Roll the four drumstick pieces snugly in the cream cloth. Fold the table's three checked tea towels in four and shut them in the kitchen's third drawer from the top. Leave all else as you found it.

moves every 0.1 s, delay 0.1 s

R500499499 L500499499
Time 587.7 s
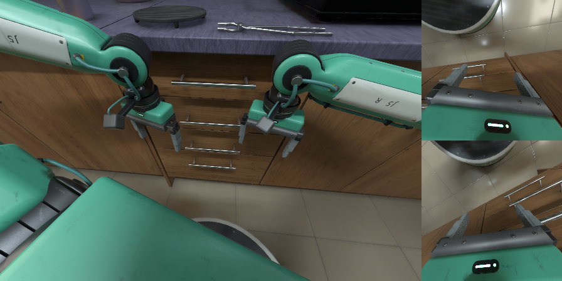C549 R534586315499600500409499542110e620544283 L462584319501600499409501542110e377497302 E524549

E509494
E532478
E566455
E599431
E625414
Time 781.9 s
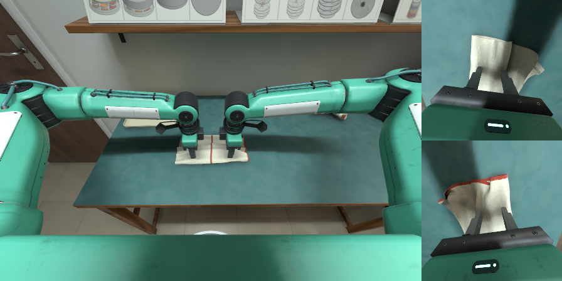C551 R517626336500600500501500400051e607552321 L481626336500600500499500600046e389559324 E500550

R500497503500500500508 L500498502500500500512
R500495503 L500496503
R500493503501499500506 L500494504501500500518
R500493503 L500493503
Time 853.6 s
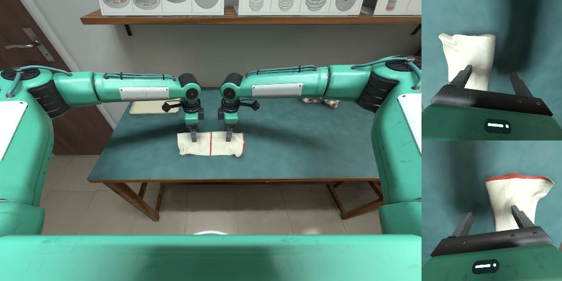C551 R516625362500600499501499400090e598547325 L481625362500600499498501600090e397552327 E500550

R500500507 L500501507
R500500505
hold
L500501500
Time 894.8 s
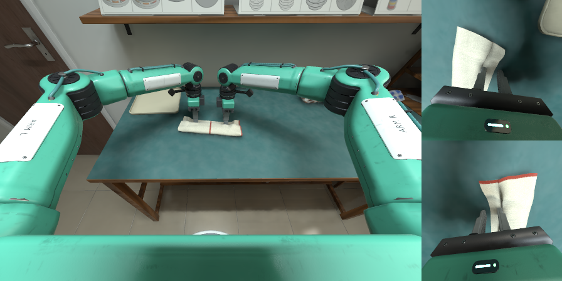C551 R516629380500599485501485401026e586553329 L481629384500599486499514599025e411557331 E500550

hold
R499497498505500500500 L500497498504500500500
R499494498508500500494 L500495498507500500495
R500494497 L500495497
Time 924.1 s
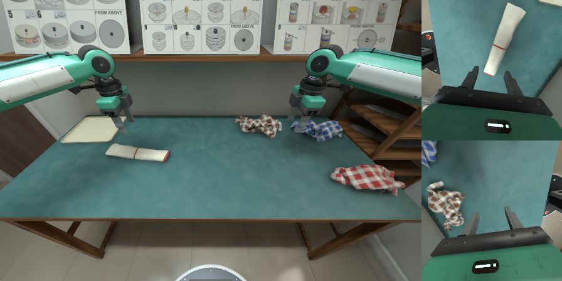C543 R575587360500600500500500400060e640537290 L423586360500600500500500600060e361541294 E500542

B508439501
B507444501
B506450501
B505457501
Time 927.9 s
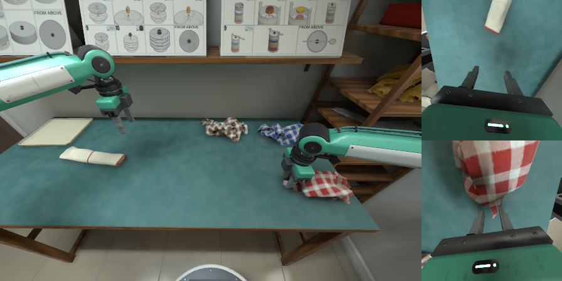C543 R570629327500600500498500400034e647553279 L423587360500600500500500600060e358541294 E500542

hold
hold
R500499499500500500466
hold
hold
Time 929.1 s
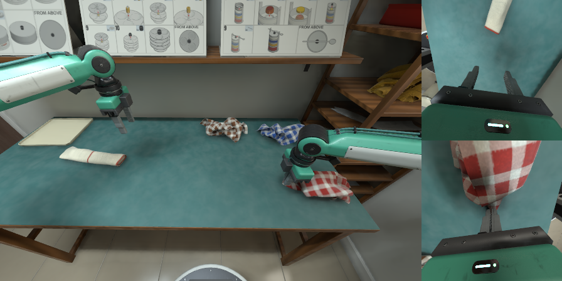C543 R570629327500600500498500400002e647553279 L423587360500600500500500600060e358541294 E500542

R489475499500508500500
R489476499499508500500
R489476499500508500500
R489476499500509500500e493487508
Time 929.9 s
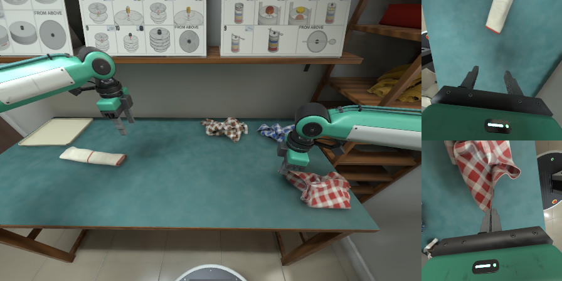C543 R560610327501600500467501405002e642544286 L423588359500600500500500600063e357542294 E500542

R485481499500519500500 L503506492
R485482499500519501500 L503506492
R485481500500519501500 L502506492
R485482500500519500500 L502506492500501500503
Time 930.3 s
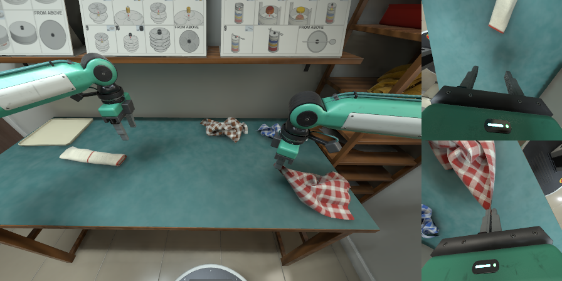C543 R552602328500600500439500420002e638539290 L425592356500600500500500600063e356543293 E500542

R484482500500519500500 L503506492
R484482499500519500500e487484509 L503507492
R485481499500519500500 L503507492
R485481499500519500500 L503506492
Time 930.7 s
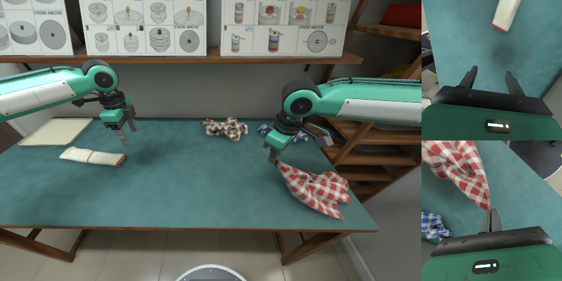C543 R547595328501600500422501437002e632533294 L426594353500600500501500600066e355544292 E500542

R485482500500519501500 L503505492
R485482500500519501500 L503506492
R485482499500519500500 L503506492501500500503
R485481499500519500500 L503506492
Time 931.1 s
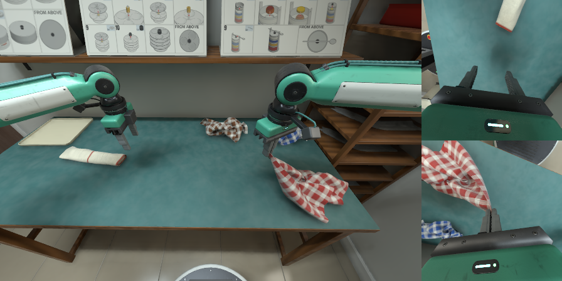C543 R540588328500600500408500462002e627527297 L427597350500600500501500600066e354545291 E500542

R485481500500519500500e485482505 L503506492500500500500
R485482500500519500500 L503507492
R485482499500518500500 L503507492
R486483499500517501500 L503506492
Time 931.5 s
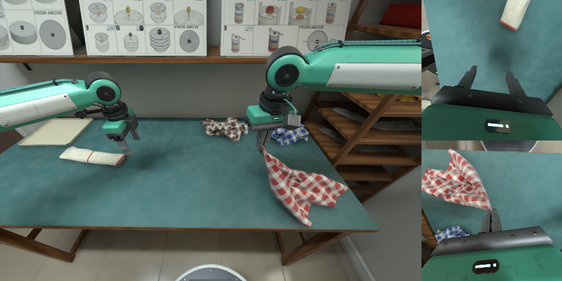C543 R534580329501600500401501489002e621520299 L428600347500600500501500600069e354547290 E500542

R491489499500511501500
L501500498
R501499499500501500500
hold
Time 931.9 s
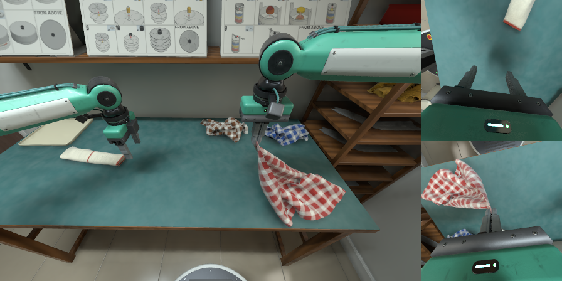C543 R531577329500600499400500502002e619518299 L428602345500600500501500600069e353547290 E500542

hold
hold
hold
L501499499
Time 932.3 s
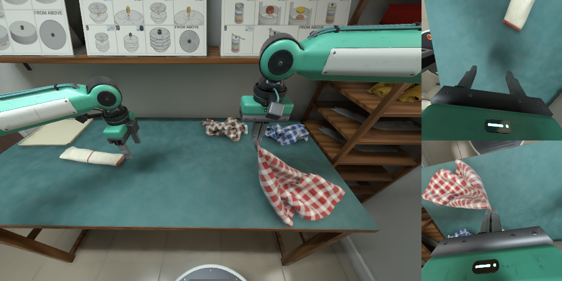C543 R531577329500600499400500502002e619518299 L428602346500600500501500600069e353547290 E500542

R501500499
hold
L501499500
hold
hold
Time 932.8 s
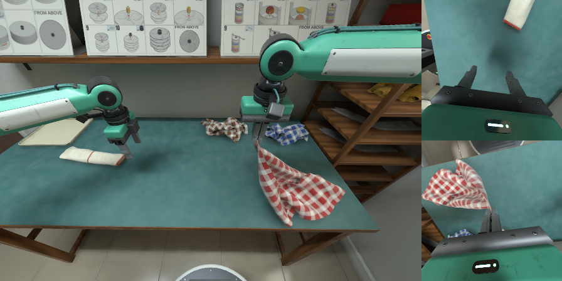C543 R531577329500600499400500502002e619518299 L429602346500600500501500600069e354547290 E500542

hold
R501497499 L501498498e501497501
R501493499e499494500 L501494499e501492501
R501488499e499488500 L500488499e501487501
R500482499e499483501 L500482499e501483501
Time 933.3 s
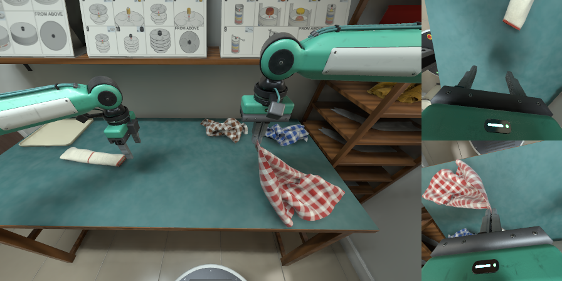C543 R531576329500600499400500502002e619518299 L429602346500600500501500600069e354547290 E500542

R500477499e499480501 L500477498e501480501
R500474499e499479501 L501473499e501478502
R501475499e499479501 L501474499e501478502
R501478499e499479501 L501477499e501479502
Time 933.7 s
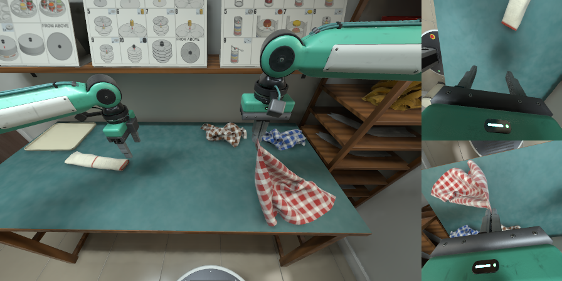C543 R531575329500600500400500502002e619517299 L429600346500600500501500600069e354546290 E500542

R501479499e499480501 L500479499e501479501
R500478499e499480501 L500478499e501480501
R500479499e499481501 L500479499e501480502
R501480498e499482502 L501480499e501481502
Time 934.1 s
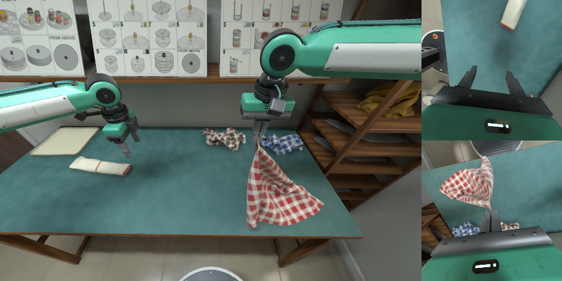C543 R531575329500600499400500502002e619517299 L429600346500600500501500600069e354546290 E500542

R501480498e500481502 L501479499e501480502
R501477499e499478501 L501476499e501478502
R501477499e499478501 L500477499e501478501
R500477499e499479501 L500477499e501478501
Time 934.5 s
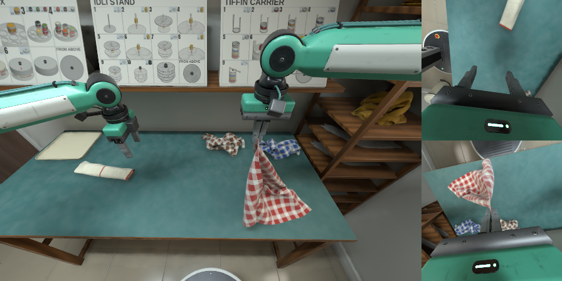C543 R531575329500600499400500502002e619517298 L429600346500600500501500600069e354546290 E500542

R500479499e499480502 L500479499e501480502
R500478499e499479502 L501478499e501479502
R501477499e499478501 L501477499e501477502
R501478499e499479501 L501478499e501478502
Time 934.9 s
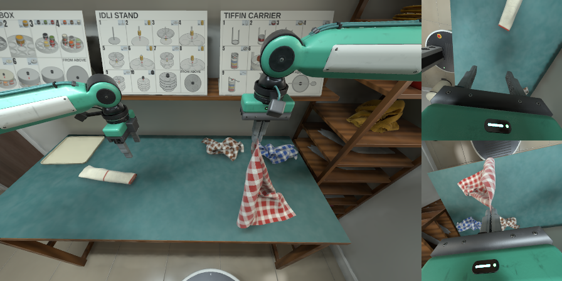C543 R531575329500600499400500502002e619517299 L429600346500600500501500600069e354546290 E500542

R501482498e500481502 L501482499e501480502
R500488498e500486503 L500487499e501485502
R500494499 Le500494501
hold
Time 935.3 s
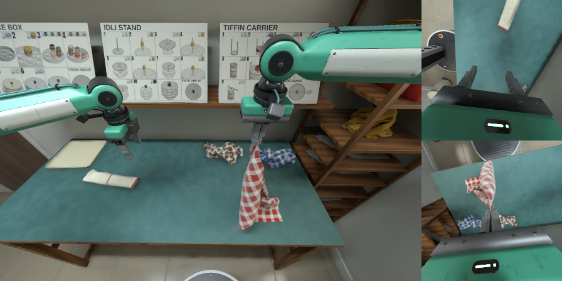C543 R531577329500600499400500502002e619518299 L429602346500600500501500600069e354547290 E500542

hold
hold
hold
hold
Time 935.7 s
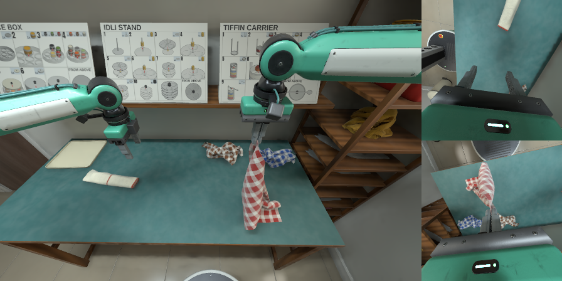C543 R531577329500600499400500502002e619518299 L429602346500600500501500600069e354547290 E500542

hold
hold
hold
hold
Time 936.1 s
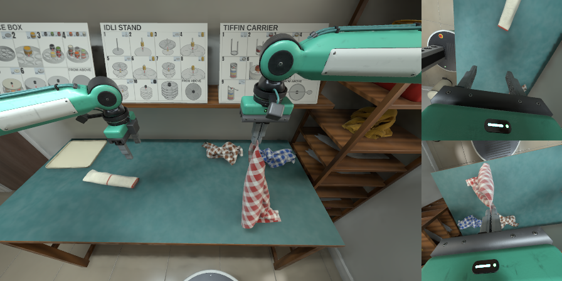C543 R531577329500600499400500502002e619518299 L429602346500600500501500600069e354547290 E500542

hold
hold
hold
hold
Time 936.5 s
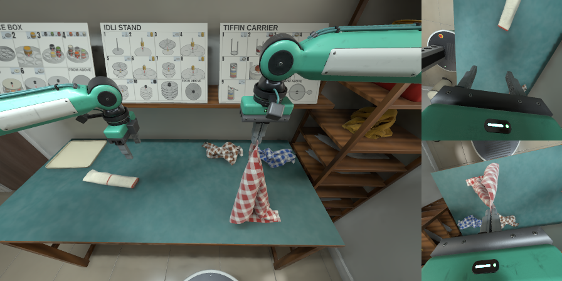C543 R531577329500600499400500502002e619518299 L429602346500600500501500600069e354547290 E500542

hold
hold
hold
hold
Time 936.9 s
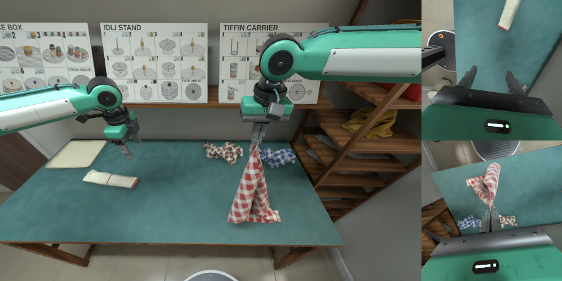C543 R531577329500600499400500502002e619518299 L429602346500600500501500600069e354547290 E500542

hold
hold
hold
hold
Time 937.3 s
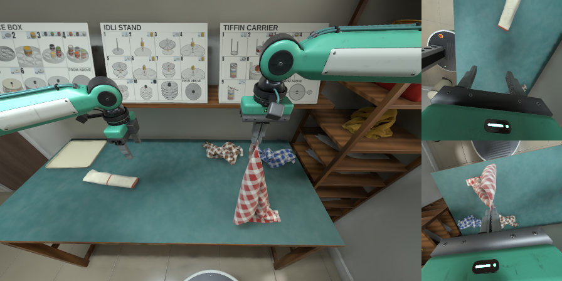C543 R531577329500600499400500502002e619518299 L429602346500600500501500600069e354547290 E500542

hold
hold
hold
hold
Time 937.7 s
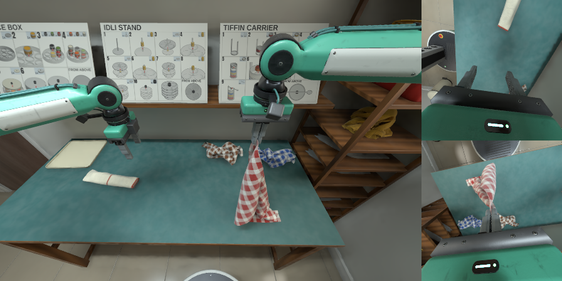C543 R531577329500600499400500502002e619518299 L429602346500600500501500600069e354547290 E500542

hold
hold
hold
hold
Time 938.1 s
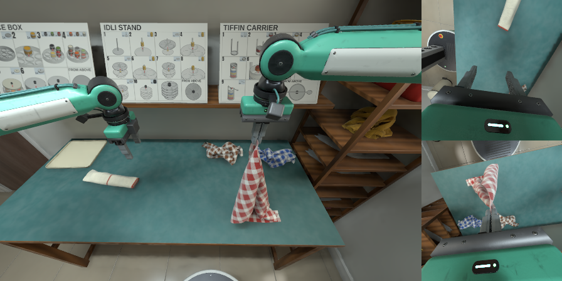C543 R531577329500600499400500502002e619518299 L429602346500600500501500600069e354547290 E500542

hold
hold
hold
hold
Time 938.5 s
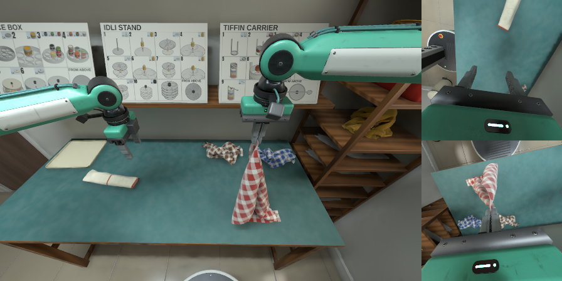C543 R531577329500600499400500502002e619518299 L429602346500600500501500600069e354547290 E500542

hold
hold
hold
hold
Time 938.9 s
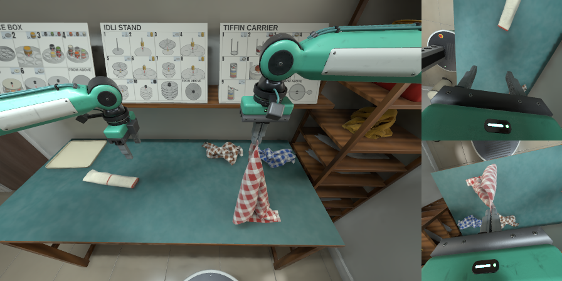C543 R531577329500600499400500502002e619518299 L429602346500600500501500600069e354547290 E500542

hold
hold
hold
hold
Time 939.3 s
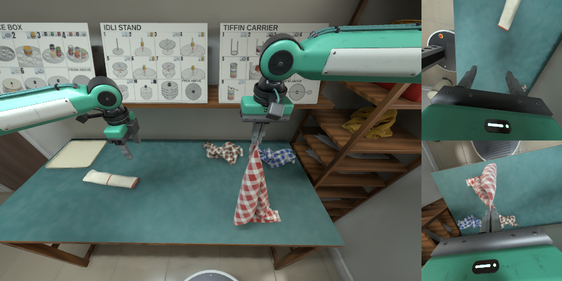C543 R531577329500600499400500502002e619518299 L429602346500600500501500600069e354547290 E500542

hold
hold
hold
hold
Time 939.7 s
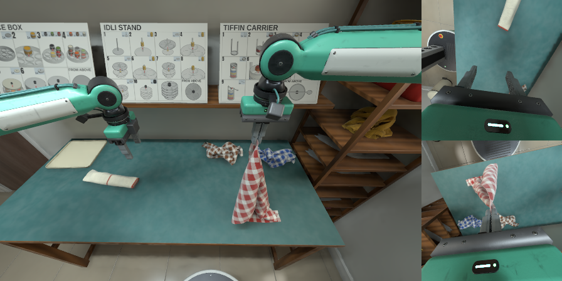C543 R531577329500600499400500502002e619518299 L429602346500600500501500600069e354547290 E500542

hold
hold
hold
hold
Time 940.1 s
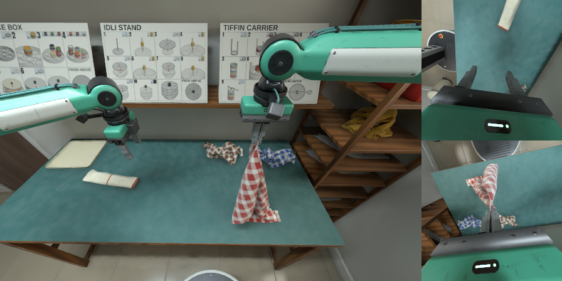C543 R531577329500600499400500502002e619518299 L429602346500600500501500600069e354547290 E500542

hold
hold
hold
hold
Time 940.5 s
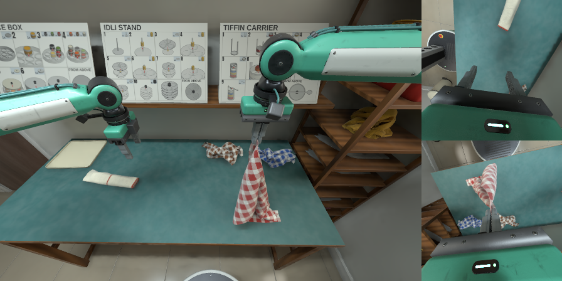C543 R531577329500600499400500502002e619518299 L429602346500600500501500600069e354547290 E500542

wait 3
R501496499e499497501 L501495499e501495502
R501490499e499491501 L501490499e501489502
R501483498e499484501 L501483498e501483502
R501477498e499480501 L501477498e501480502
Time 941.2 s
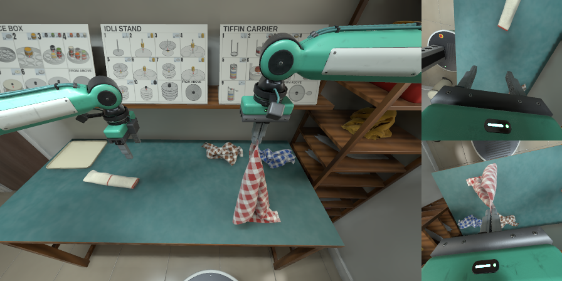C543 R531577329500600499400500502002e619517299 L429602346500600500501500600069e354545290 E500542

R501472498e499477500 L500472499e501477502
R500472499e499477500 L500472499e501477502
R500475499e499479501 L501475499e501478502
R501478499e499480502 L501478499e501479502
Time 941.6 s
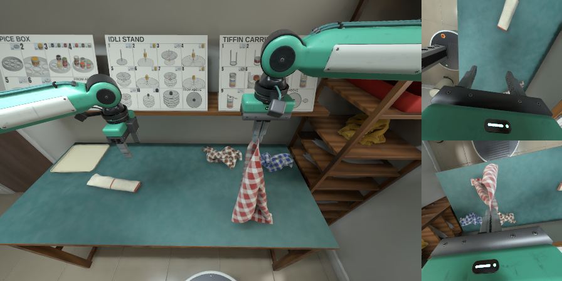C543 R531575329500600500400500502002e619516298 L429600346500600500501500600069e354545290 E500542

R501479499e499480502 L501478499e501478502
R501479499e499479502 L501478499e501479502
R501477498e499478501 L501477498e501478502
R501476498e499478501 L500476498e501478501
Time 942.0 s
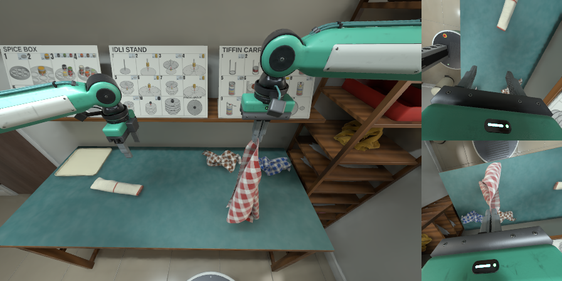C543 R531575329500600499400500502002e619516298 L429600346500600500501500600069e354545290 E500542

R500477499e499479501 L500477499e501478501
R500479499e499481502 L500479499e501480502
R501479499e499480502 L501479499e501479502
R501480499e500480502 L501480499e501479502
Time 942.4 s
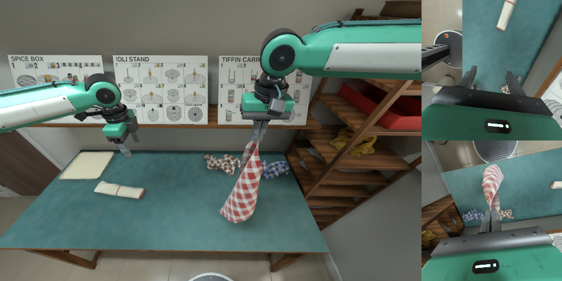C543 R531575329500600499400500502002e619516299 L429600345500600500501500600069e354545290 E500542

R501484498e499481502 L501484499e501480502
R501490498e499488502 L501490498e501488502
hold
hold
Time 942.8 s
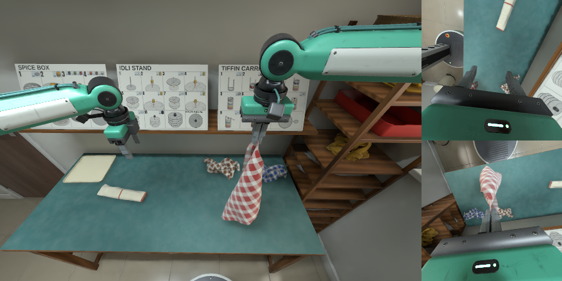C543 R531577328500600499400500502002e619518299 L429602345500600500501500600069e354547290 E500542

R500499499
hold
hold
hold
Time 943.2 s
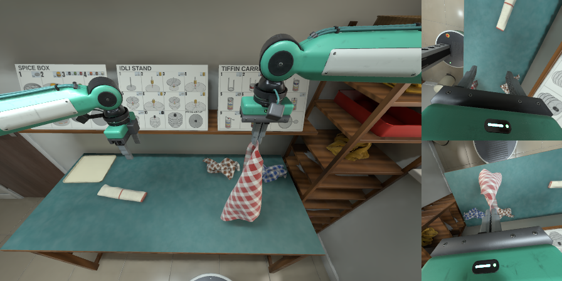C543 R531577328500600499400500502002e619518299 L429602345500600500501500600069e354547290 E500542

R498497500500505500500 L506507491503497494500
R494495503500510500500 L511516484506494488500
R492494503501512500500 L513521480507493486500
R491495503501512500500 L513520481507493485500
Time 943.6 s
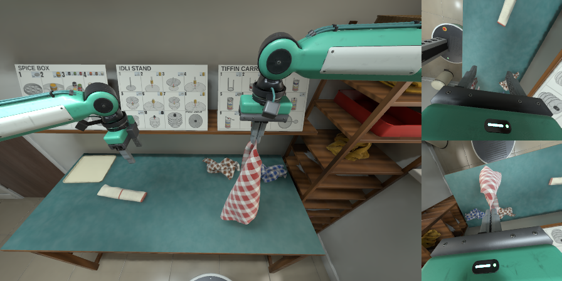C543 R529576330500600500401500513002e617516299 L432608340513599507494494600069e348552283 E500542

R493495504500512500500 L514520481507493485500
R494495504500512500500 L514520481507493485500
R494495504500511500500 L515520481506493486500
R493495504501512500500 L515520481506492486500
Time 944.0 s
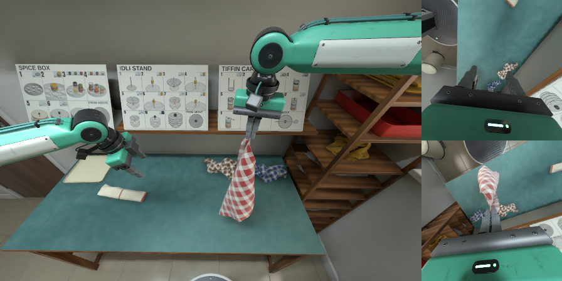C543 R525574332501600500405501530002e613514301 L438617333532593518481487597069e342559272 E500542

R493495503501512500500 L514521481507492485500
R493495503500512501500 L514521481507493485500
R493494503500512501500e491493501 L514520481507493486500
R494495504500512500500e489492501 L515520482507493486500
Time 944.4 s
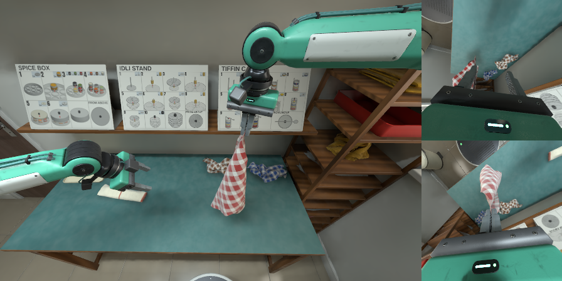C543 R523573334500600500410500544002e610511302 L443625326546583530469484594069e339564261 E500542

R495497503501512500500e490493502 L517521485506493485500
R496498503501514500500e493495502 L518522489505494484500
R496499502500514500500e493495501 L519522492505494484500
R497500502500514501500 L520523492504494485500
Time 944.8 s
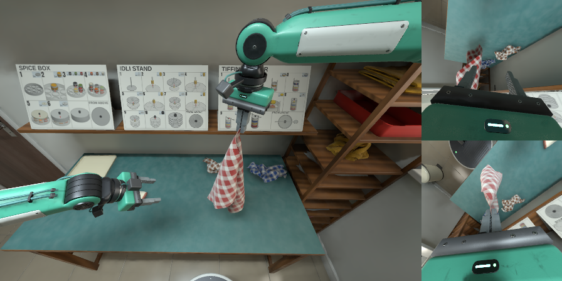C543 R520572336501600501420500561002e606508302 L450635321560569542456485588069e338570257 E500542

R497499502500513501500 L519521492504495486500
R497499502500512500500 L517519492504495487500e504527501
R497499502500512500500 L517519492504495487500e505531499
R497499501500512500500 L517519492504495486500e507536496
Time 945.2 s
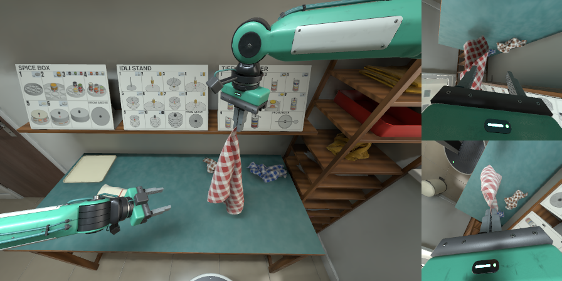C543 R518572337501600500433500574002e604507302 L457643318569553550446490584069e340582257 E500542

R497499501500513500500 L517521492504495486500e509541492
R497499502500513500500 L518521492504494486500e511544489
R498499502500512500500 L516519493504495487500e512542486
L510510495e508526489
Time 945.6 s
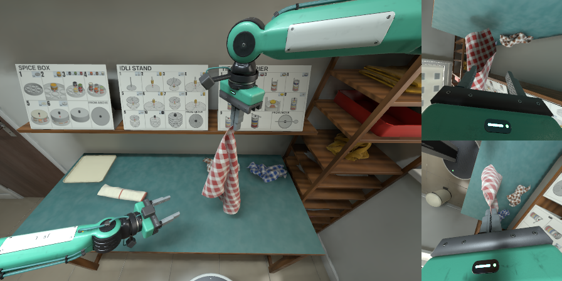C543 R516572339501600500448501585002e602505302 L464652315573535558438498579069e344599253 E500542

L504503497501499498500e503509496
L501499499
hold
R501499499
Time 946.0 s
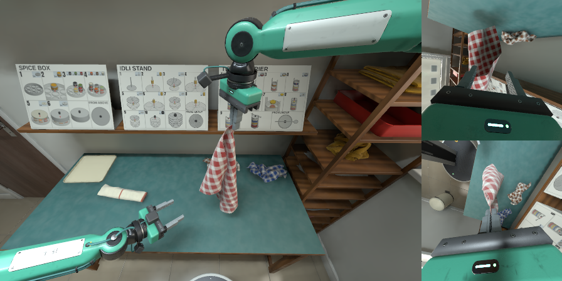C543 R516572339501600500451501587002e601505302 L466654315574531560437500578069e345601252 E500542

hold
hold
hold
hold
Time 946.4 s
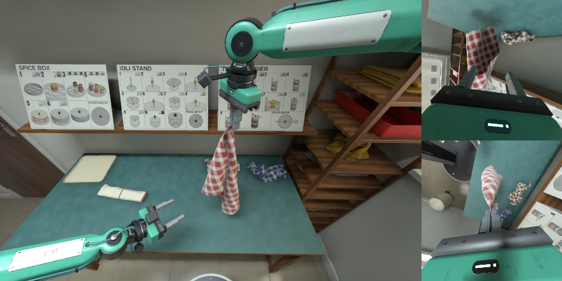C543 R516572339501600500451501587002e601505302 L466654315574531560437500578069e345601252 E500542

hold
hold
hold
hold
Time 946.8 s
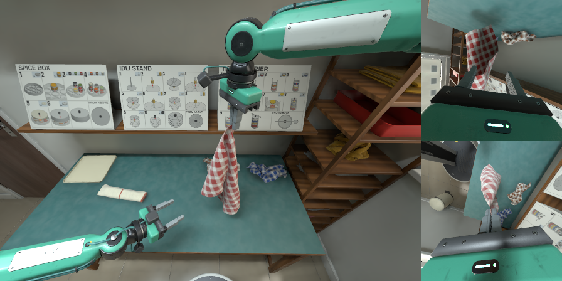C543 R516572339501600500451501587002e601504302 L466654315574531560437500578069e345601252 E500542

hold
hold
hold
hold
